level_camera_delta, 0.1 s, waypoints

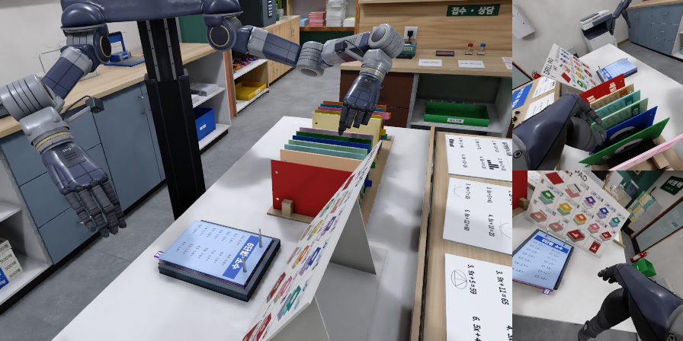R -313 374 547, 0 100 0, 77 0 -64, 96, tips 15 -12 123, 21 106 124, 4 106 125, -13 107 122, -28 104 102. L 203 369 868, -25 96 12, 42 0 91, 4, tips 15 -33 124, 15 -60 126, 6 -44 74, -10 -40 66, -21 -39 59. Base. Camera 562, -3 48 87, 100 6 0

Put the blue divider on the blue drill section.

R499500500 L500514500500501498499t500500500i500500500m500501499r500500499l501500500 B500500500
